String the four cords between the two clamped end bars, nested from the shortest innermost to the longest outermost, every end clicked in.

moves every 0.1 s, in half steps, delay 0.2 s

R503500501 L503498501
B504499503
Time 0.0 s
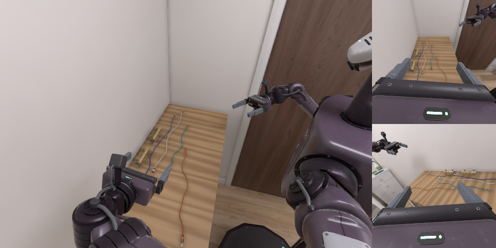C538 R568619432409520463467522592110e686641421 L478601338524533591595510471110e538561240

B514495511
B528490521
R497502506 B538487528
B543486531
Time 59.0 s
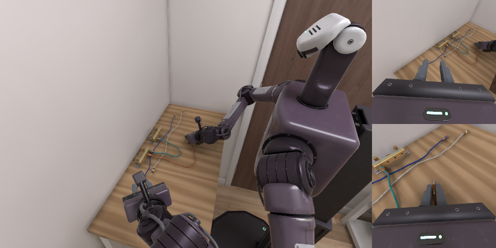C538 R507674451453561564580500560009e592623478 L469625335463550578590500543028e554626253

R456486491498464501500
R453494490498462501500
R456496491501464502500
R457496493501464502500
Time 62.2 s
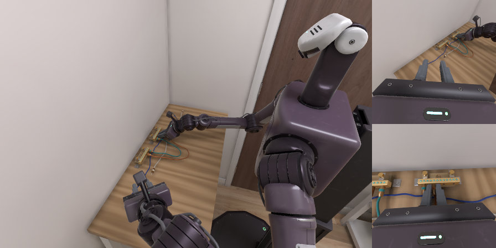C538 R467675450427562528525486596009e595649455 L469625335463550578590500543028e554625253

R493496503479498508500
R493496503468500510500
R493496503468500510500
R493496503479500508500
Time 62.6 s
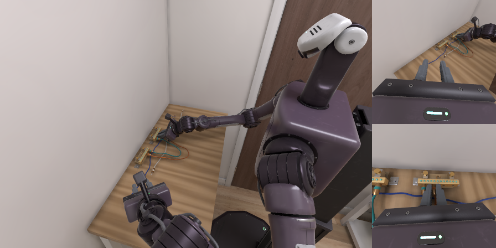C538 R467675450426562527524487596009e596650454 L470624335463550578590500543028e554625253

hold
R493496503
hold
hold
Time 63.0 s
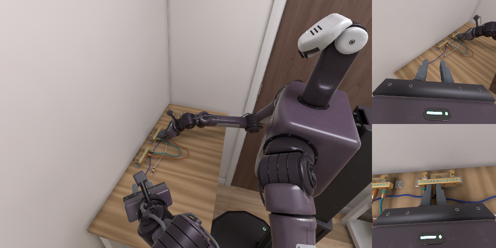C538 R467675450425563519525500597009e597652451 L470624335463550578590500543028e554625253

R498498501
R504498500500500504510
R506498500501500502507
hold
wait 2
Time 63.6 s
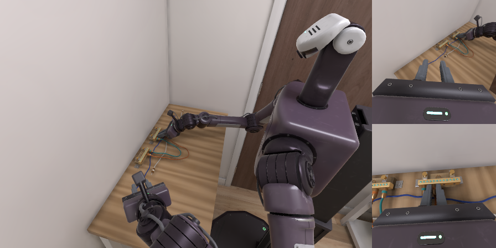C538 R467675450424562520525500597009e598652452 L469625335463550578590500543028e554626253

hold
hold
hold
hold
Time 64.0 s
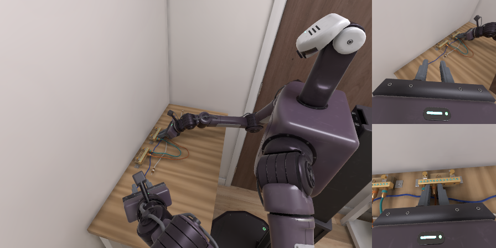C538 R468675450424562520525500597016e599652452 L469625335463550578590500543028e554626253

hold
hold
R506476500
R511452496498498501512
R514442486499490503500
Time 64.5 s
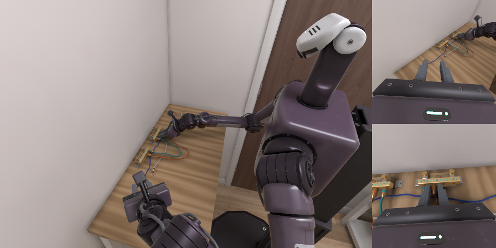C538 R468674450424562520525500597016e599652452 L469625335463550578590500543028e554626253

R512446476501480502500e495508482
R507468469500472500500
R501490463501466502500
R498500462499464503500
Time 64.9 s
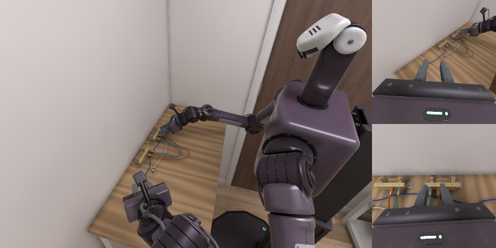C538 R470663445421561509511500599028e599653449 L469624335463550578590500543028e554626253

R501500463499462503500
R503500463499462503500e480494499
R500498461500464500500
R499498460500464500500
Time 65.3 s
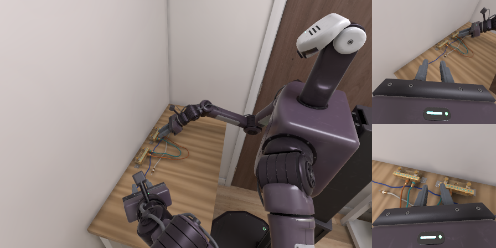C538 R470664437421560486483500599028e596652449 L469625335463550578590500543028e554626253

R500498461499462503500
R503500463499462503500
R503500463499464503500
R503500463498464501500
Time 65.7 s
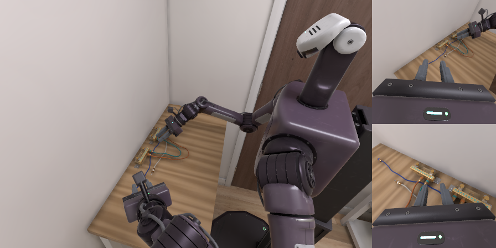C538 R469664428427559465456500590028e590649451 L469625335463550578590500543028e554626253

R501498463498464501500e456476502
R500498461499462503500e455470505
R502498461499462503500e456458519
R503498463498464501500e455448528
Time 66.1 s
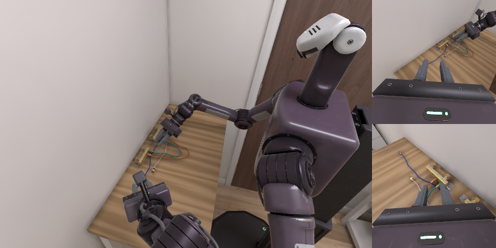C538 R469664419439558445433500574028e582644452 L469625335463550578590500543028e554626253

R503500464498464501500e452444525
R503500464498464501500e447438518
R503498463498464501500e441434508
R501498463498464501500e435428493
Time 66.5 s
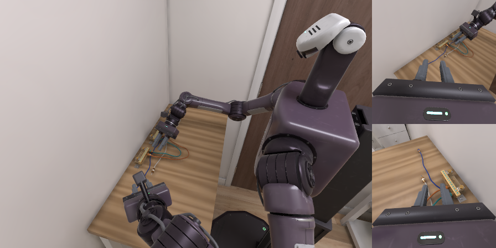C538 R469664411457557430415500553028e572632458 L469625335463550578590500543028e554626253

R503504463500464500500e429422478
R502516461500466500500e427424455
R501528463498472501500e432434436
R501534474499486503500e453464445
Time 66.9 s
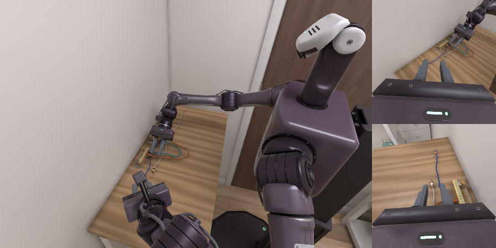C538 R468666402477556420404500528028e558617453 L469625335463550578590500543028e554626253

R501534487e477488464
R506522493e488498481
Re493498492
hold
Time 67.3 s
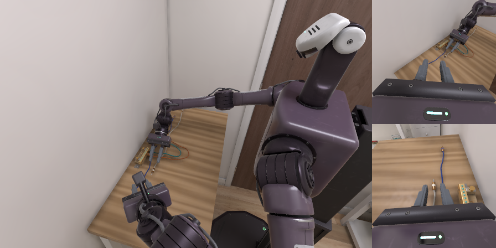C538 R468673398482555419402500522028e552612446 L469625335463550578590500543028e554625253

R504498499
R503502497502500499491
R503516486e492500486
R501528476e493504481
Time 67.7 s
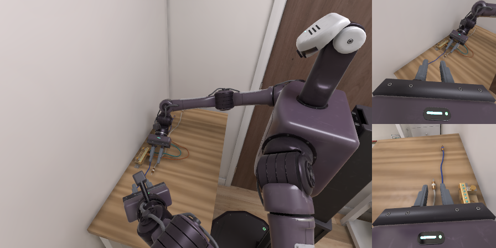C538 R467674398482556419402500522028e551612445 L469625335463550578590500543028e554625253

R501528470e493506477
R499520470e494502479
R502512482e495502487
hold
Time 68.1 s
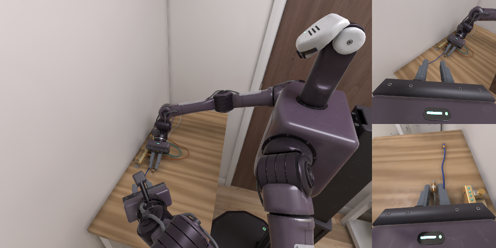C538 R466680392482556419402500521019e550613442 L469625335463550578590500543028e554626253

R504498500
R504498500500500500481
hold
hold
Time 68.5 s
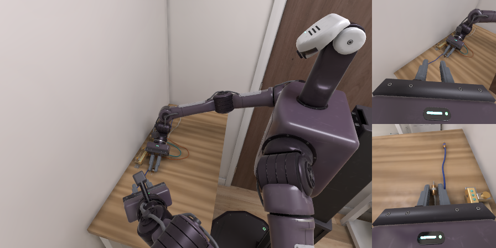C538 R466680391482556419402500521010e550613441 L469625335463550578590500543028e554626253

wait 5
R508498499
hold
hold
hold
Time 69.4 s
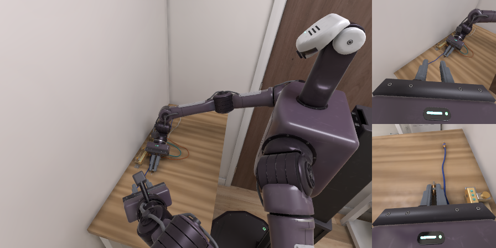C538 R467680391482556419402500522009e551614442 L469625335463550578590500543028e554626253

R506476498
R509456495500502500500e514496537
R521454488500508500500e537518563
R534458478498514501500e557544564
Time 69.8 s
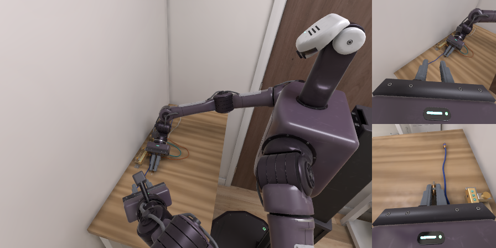C538 R467677391482556419402500522009e553614446 L469625335463550578590500543028e554626253

R543464473498518501500
R551476461500524500500
R560490451500528500500
R567494446501532502500
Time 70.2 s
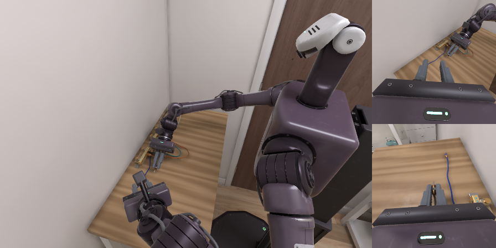C538 R474669386473556422406500533009e568625459 L469624335463550578590500543028e554626253

R571494445499534503500
R572494447498534501500
R567496451500534500500
R557496459500536500500
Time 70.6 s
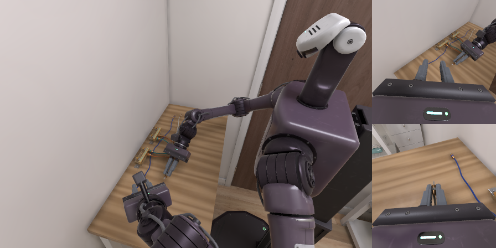C538 R488668374454556431417500556009e585638462 L469625335463550578590500543028e554625253

R546496469500536500500e546540480
R534498483500536500500
R523498493500536500500
R511498506501534502500
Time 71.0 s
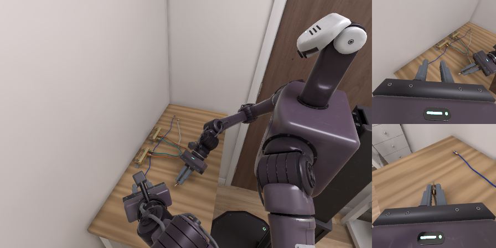C538 R499668366437557446435500576009e595646459 L469625335463550578590500543028e554626253

R499498515501534502500
R487498528500536500500
R477498539500536500500
R464498550500536500500
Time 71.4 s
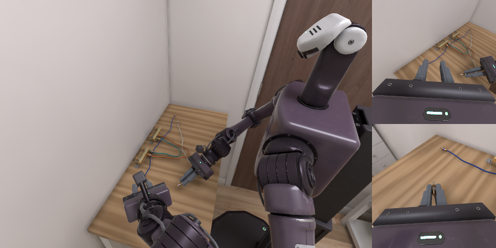C538 R501668368425557465457500590009e597648457 L469625335463550578590500543028e554625253

R452498559500536500500
R446498566502536499500
R442498572502536499500e469492491
R440496572501536502500e468492489
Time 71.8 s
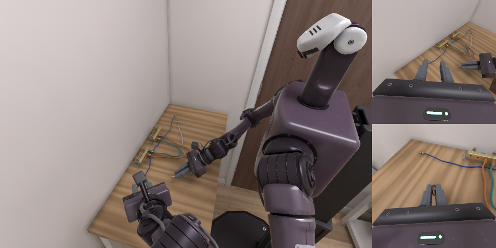C538 R491668379419557486484500599009e592647456 L469625335463550578590500543028e554625253

R443498574501536502500e462490489
R442500572500534500500e459488488
R441504568500532500500e459488484
R443516552500522500500e467494476
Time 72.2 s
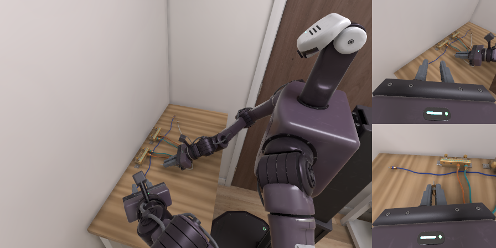C538 R478668395418557509511500599009e584645454 L469625335463550578590500543028e554626253

R448528533500512500500e477502473
R458530518
R469526510
R485516506
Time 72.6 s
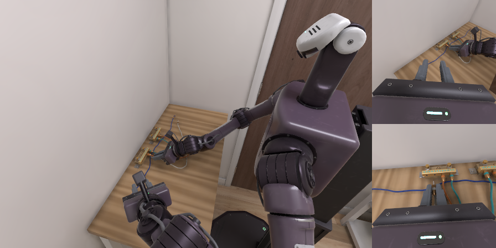C538 R465672405421558521525500597009e579644449 L469625335463550578590500543028e554626253

hold
hold
hold
hold
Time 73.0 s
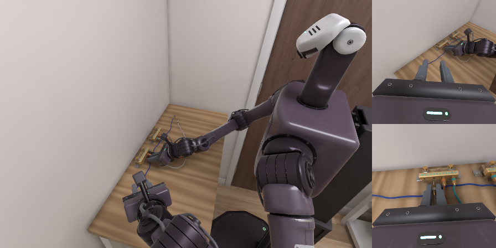C538 R461675406421558521525500597009e578644448 L469625335463550578590500543028e554626253

R500498500
hold
R500498500
hold
hold
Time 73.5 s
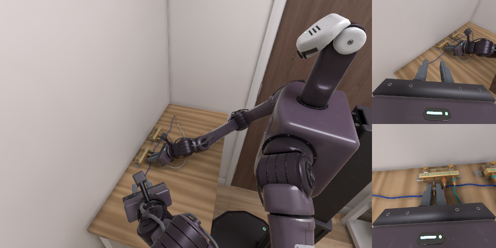C538 R461675406421558521525500597009e578644447 L469625335463550578590500543028e554626253

R500498504501502502500
R497498508
R492498507
R491498504498500501500
R493498503489500504500
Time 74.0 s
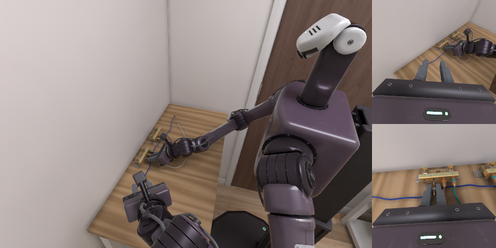C538 R460675407421557521526500597009e577644447 L469625335463550578590500543028e554626253

R497498503481500507500
R495498504475500508500
R493498503471500507500
R489498504471500509500
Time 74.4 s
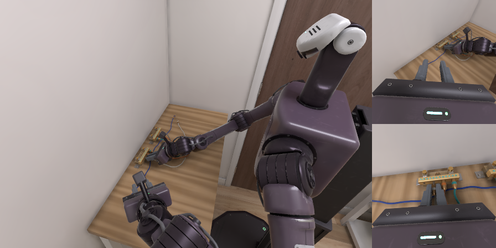C538 R458675407419556516526510596009e581647446 L469625335463550578590500543028e554626253

R489498504479500508500
R491496504501500502500
R491496504522500496500
R490496502529500493500e463478499
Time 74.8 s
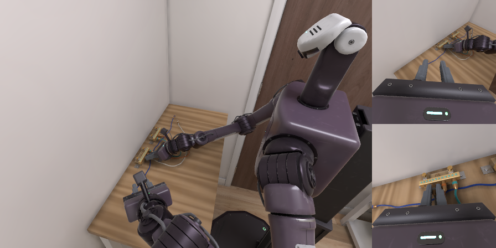C538 R457675408417555506525527593009e584649444 L470624335463550578590500543028e554626253

R490496502532500494500e463476497
R490496502534500493500
R490496502534498493500
R490498502532498494500
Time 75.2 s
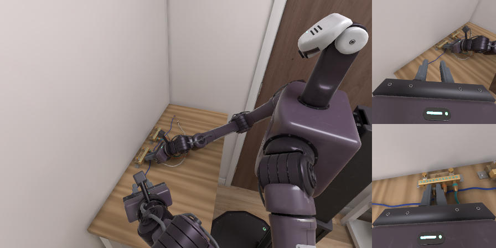C538 R457675408420557519526504596009e576644445 L470624335463550578590500543028e554625253

R490496502528498496500
R493496503506498500500
R494496502481498507500
R493496505474500510500
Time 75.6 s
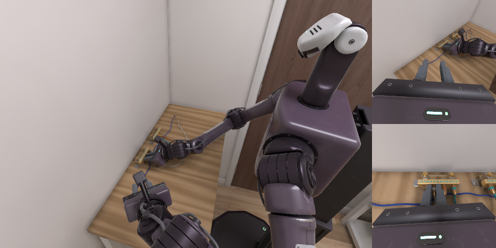C538 R456675408423556531526482595009e570640445 L469625335463550578590500543028e554625253

R493496505479500508500
R493496505489500504500
hold
hold
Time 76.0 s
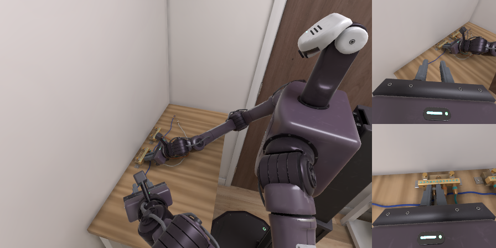C538 R456675408421557521525499597009e575644445 L470624335463550578590500543028e554625253

R500498500
R506498500499500503510
R506498500499500503507
hold
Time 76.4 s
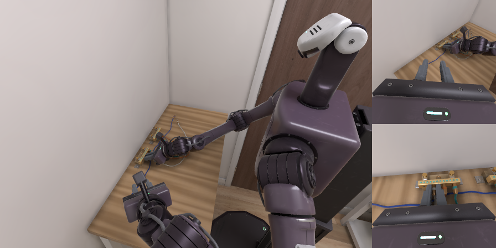C538 R456675408420557521526500597009e576644445 L469625335463550578590500543028e554625253

hold
hold
hold
hold
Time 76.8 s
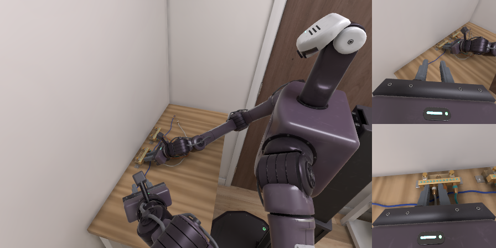C538 R456675408420556521526500597016e576644446 L469624335463550578590500543028e554625253

hold
hold
R508476499
R513456501500502500512
R522444517500508500500
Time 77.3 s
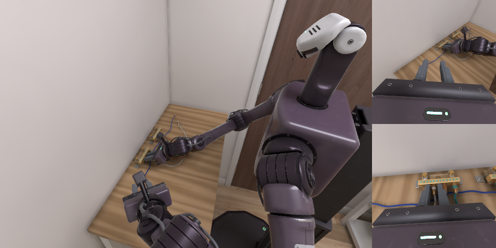C538 R457674408420557521526500597016e576644446 L469625335463550578590500543028e554625253

R532444537500516500500
R538464560500526500500e504488528
R541488574500532500500e503482531
R541500583502534499500e503476535
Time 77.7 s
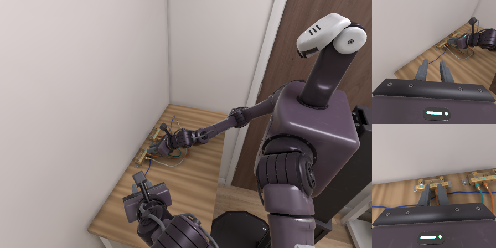C538 R463663415423557530537500593028e577641452 L469625335463550578590500543028e554626253

R541502585502536499500
R543502584500536500500
R543500584500536500500
R543500584500536500500
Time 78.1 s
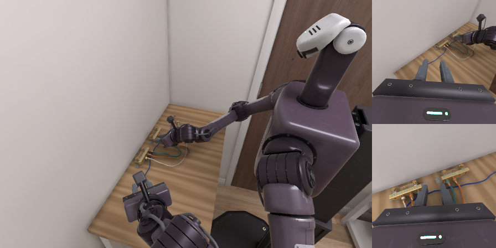C538 R471664433434557549560500580028e578636460 L469625335463550578590500543028e554626253

R542500582500536500500
R543502584500536500500
R543500584500536500500
R542500582502534499500
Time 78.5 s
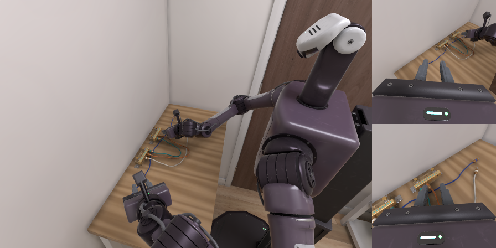C538 R480664452449557565579501561028e580630467 L469625335463550578590500543028e554626253

R542500582502534499500
R542502582500536500500
R542504580500534500500e505494509
R535516574500530500500e505500502
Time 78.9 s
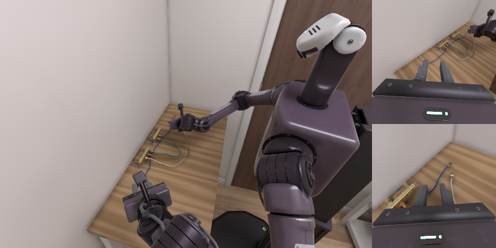C538 R489665470469556576592500538028e583627471 L469625335463550578590500543028e554626253

R527532565500524500500e507512495
R517538543500514500500e505518490
R506536521
R501520508
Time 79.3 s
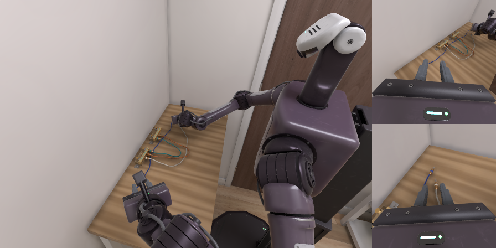C538 R495671484482557580598500521028e585628471 L469625335463550578590500543028e554626253

hold
hold
R500516511500498500491
R499532524500496500500
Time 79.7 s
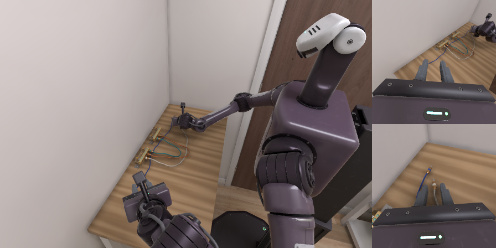C538 R495673485483557581598500521028e585630470 L469625335463550578590500543028e554626253

R498532529
R498520529
R500510517
R502502506
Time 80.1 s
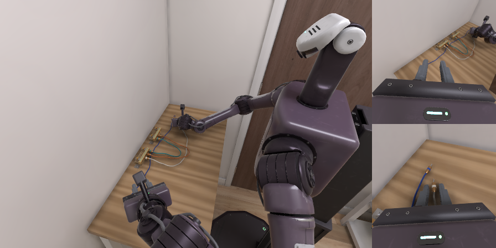C538 R494680490481557580597500523019e587634468 L469625335463550578590500543028e554626253

hold
R503498501500498500481
hold
hold
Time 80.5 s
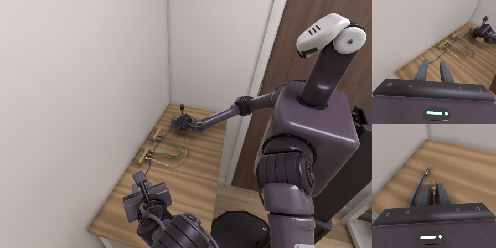C538 R494680491481557580597500523010e588634468 L469625335463550578590500543028e554626253

hold
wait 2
R502478499
R501456497
R498446488498490501500
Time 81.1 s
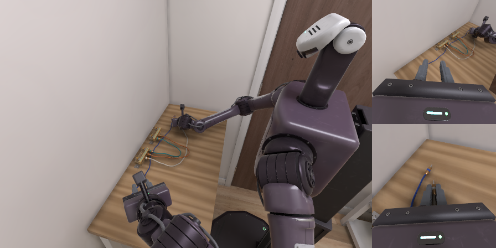C538 R494678491481557580597500524010e588634468 L469625335463550578590500543028e554626253

R495450476498480501500
R493468466500472500500
R493488460500466500500
R492498456500464500500
